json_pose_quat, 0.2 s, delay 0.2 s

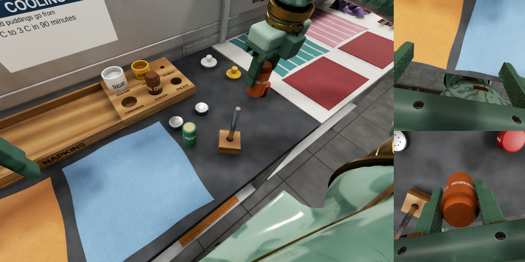R 398 -350 125, 9 0 -100, 0 -100 0, 39. L 389 138 181, 0 0 -100, 0 -100 0, 110. Base. Head -34 54. Camera 199 -41 385, 48 -33 -81, -57 -82 0
{"right": {"position": [0.398, -0.350, 0.125], "rotation": [0.002, -0.999, -0.002, -0.044], "gripper": 0.039}, "left": {"position": [0.389, 0.138, 0.181], "rotation": [0.000, -1.000, 0.000, 0.000], "gripper": 0.110}, "base": [0.000, 0.000, 0.000], "head": [-0.601, 0.949]}

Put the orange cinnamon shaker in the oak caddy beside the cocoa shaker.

{"right": {"position": [0.440, -0.275, 0.126], "rotation": [0.004, -0.999, -0.003, -0.046], "gripper": 0.033}}
